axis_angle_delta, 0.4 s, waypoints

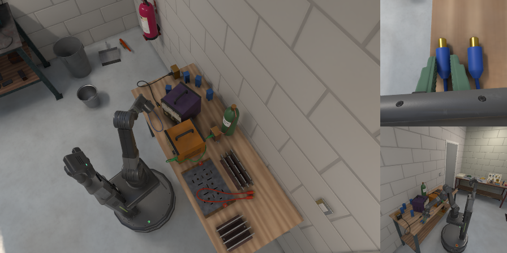R 425 393 18, 7 61 -79, 99 -12 0, 18. Base. Camera 32 -669 1793, 28 35 -90, 75 -66 -2

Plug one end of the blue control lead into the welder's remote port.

position: -2.3 -9.5 12.6; rotation: -0.31 -0.22 -0.93 24.3; gripper: 0.0
base: 0.0 0.0 0.0
